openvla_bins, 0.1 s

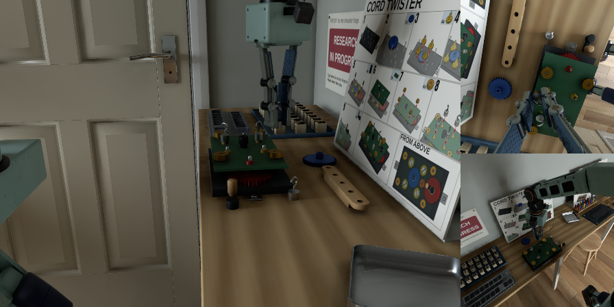R 83 -68 718, 2 95 31, -82 19 -54, 17. Base. Camera 261, -2 -95 -30

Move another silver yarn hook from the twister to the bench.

134 132 130 128 93 117 0 128 128 128
